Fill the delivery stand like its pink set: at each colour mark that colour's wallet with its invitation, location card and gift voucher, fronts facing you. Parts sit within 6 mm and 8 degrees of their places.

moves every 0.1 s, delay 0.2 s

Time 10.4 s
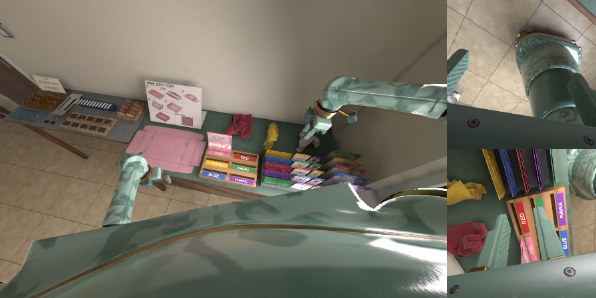C560 R586627341500600500480500402027e626542287 L422676304500600500598500518110e428611232 E490560

R500521499e500523500 L500521500e501521500
R500521500e500523500 L500521500e501522500
R500521500e500523500 L500522499e501522500
R500522500e500524500 L500523499e501522500
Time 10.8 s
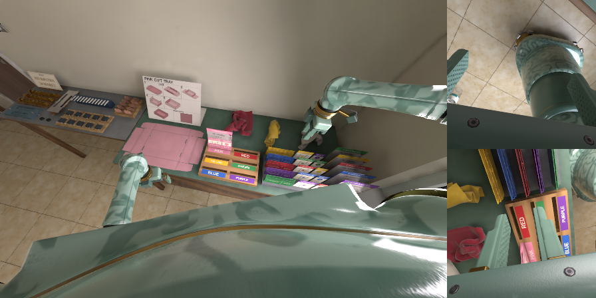C560 R586627341500600500480500402027e626543287 L422676303500600501598500518110e428611231 E490560

R500521500e500524500 L500522500e501522500
R500522499e500524500 L500522500e501522501
R500522499e500523500 L500521500e501522500
R500521500e500523500 L500521500e502522500
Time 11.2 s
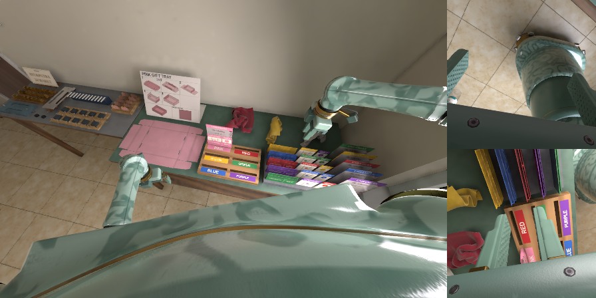C560 R586627341500600500480500402027e627544286 L422676303500600501598500518110e428611231 E490560

R500522500e500524500 L500522500e501522500
R500522499e500523500 L500522499e501522500
R500521499e500523500 L500521499e501522500
R500521500e500523500 L500522500e501521500
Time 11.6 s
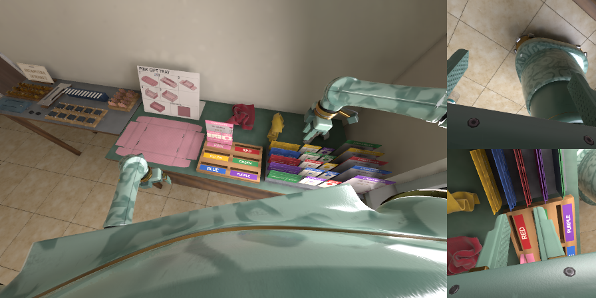C560 R586627340500600500480500402027e627544286 L422676303500600501598500518110e429611231 E490560

R500522500e500523501 L500522500e501521501
R500521500e500522501 L500520500e501521501
R500521500e500522500 L500521500e501521500
R500521499e500522500 L500521500e501521500
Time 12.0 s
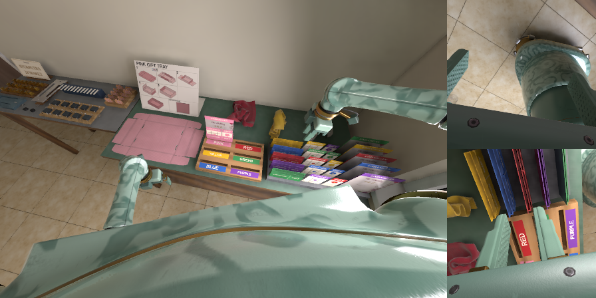C560 R586627339500600500480500402027e627545285 L422676302500600500598500518110e430611230 E490560

R500520499e500521500 L499520500e501521500
R500520500e500521501 L499520499e501521500
R500521500e500522501 L500521499e501521500
R500521500e500523501 L500521500e501521501
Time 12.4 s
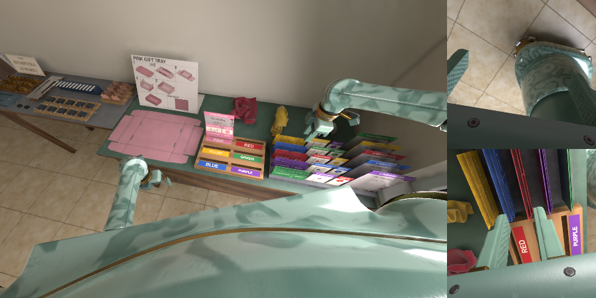C560 R586627338500600500480500402027e628547284 L422676301500600501598500518110e430612229 E490560

R500520500499500500500e500522501 L500520500e502521501
R500519500e501521501 L500519500e502521501
R500521500e501522500 L500521500e501521500
R500521499e501522500 L500522500e501522501
